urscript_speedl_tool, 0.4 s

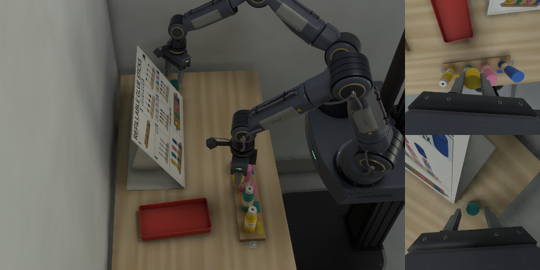R -93 1365 1431, -10 99 -10, -71 0 70, 54. L 123 1259 901, 0 100 0, 14 0 99, 35. Base. Camera 1430, 1 77 64, 100 -1 0

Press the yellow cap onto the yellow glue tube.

speedl(in_tool([0.001, -0.001, 0.000, 0.00, 0.00, 0.00]), a=5) # right
rq_move(130) # right
speedl(in_tool([-0.104, -0.171, 0.003, -0.01, 0.00, -0.07]), a=5) # left
rq_move(254) # left
set_base([0.000, 0.000, 0.000])
